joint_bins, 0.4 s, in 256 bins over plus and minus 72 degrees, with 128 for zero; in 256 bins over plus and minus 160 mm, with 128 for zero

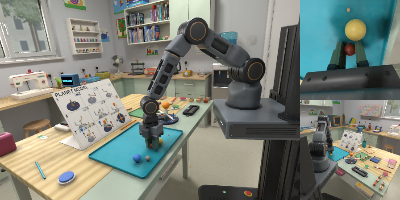R joints -23 50 101 0 30 137, 484 177 24, 0 0 -100, -91 41 0, 23. Torso joints 548. Base. Camera 349 844 437, 18 -94 -28, -98 -17 -8

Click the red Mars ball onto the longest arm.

131 121 132 128 131 125 1 128 128 128 128
